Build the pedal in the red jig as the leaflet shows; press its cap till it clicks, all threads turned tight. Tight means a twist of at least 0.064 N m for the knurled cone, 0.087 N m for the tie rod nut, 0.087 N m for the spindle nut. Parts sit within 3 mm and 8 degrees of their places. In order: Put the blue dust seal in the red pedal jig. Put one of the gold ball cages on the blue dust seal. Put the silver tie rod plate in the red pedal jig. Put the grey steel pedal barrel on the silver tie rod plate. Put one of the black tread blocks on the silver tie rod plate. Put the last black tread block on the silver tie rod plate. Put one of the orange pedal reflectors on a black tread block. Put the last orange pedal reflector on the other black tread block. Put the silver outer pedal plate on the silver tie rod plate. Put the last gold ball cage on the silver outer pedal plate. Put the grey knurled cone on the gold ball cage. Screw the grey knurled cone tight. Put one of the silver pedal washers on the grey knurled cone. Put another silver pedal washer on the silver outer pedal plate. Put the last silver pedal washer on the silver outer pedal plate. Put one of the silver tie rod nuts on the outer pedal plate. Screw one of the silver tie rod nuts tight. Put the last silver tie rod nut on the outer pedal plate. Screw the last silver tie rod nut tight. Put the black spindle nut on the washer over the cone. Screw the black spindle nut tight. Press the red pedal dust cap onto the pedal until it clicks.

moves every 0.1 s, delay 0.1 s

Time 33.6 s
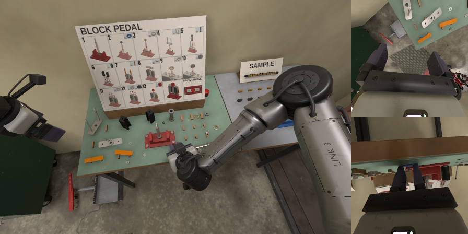C561 R499650299472571565408500461019e571574304 L405606300509598515584500445094e356564225 E492560

hold
hold
hold
R500501500500500500511
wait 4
R502501501
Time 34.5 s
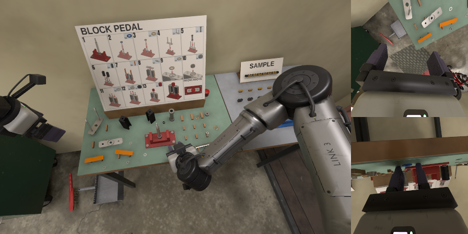C561 R498650298472571565408500460030e571574304 L405606300509599515584500445094e356564225 E492560

R502497501
R502489501
R501479500
R500471500
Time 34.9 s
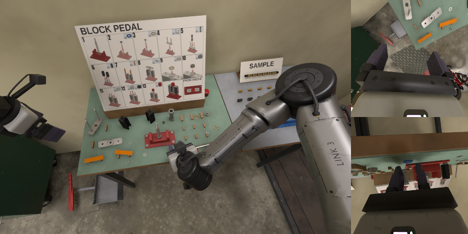C561 R499647299472571565408500461030e572572304 L405606300509598515584500445094e356564225 E492560

R499476500
hold
R500500500
hold
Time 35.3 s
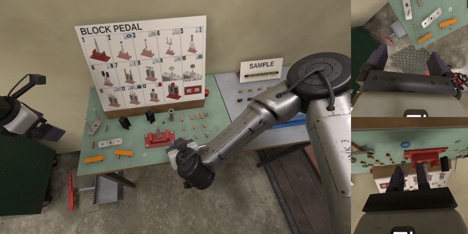C561 R499639299472571565408500461030e573565303 L405606300509598515584500445094e356564225 E492560

hold
hold
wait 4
R499498500500492500500
R498497501500483500500
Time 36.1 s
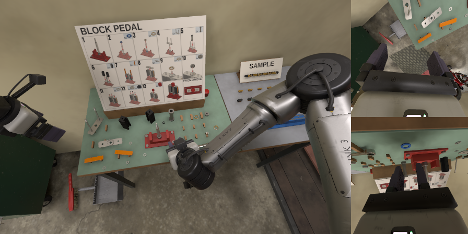C561 R499640299472571565408500461030e573566303 L405606300509598515584500445094e356564225 E492560

R499499501500471500500e535492493
R499504501500464500500e546502490
R499508500500471500500e535511491
R499510500500483500500e520512495
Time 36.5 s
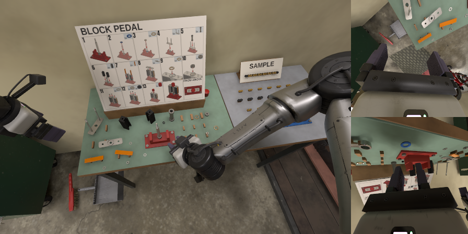C561 R498640299451571551428500430030e585564301 L405606300509598515584500445094e356564225 E492560

R498507500
R499503500
hold
hold
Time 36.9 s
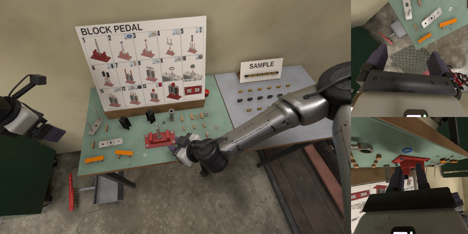C561 R498643299444571543440500420030e590567299 L405606300509598515584500445094e356564225 E492560

hold
hold
hold
R500509500
R500517500
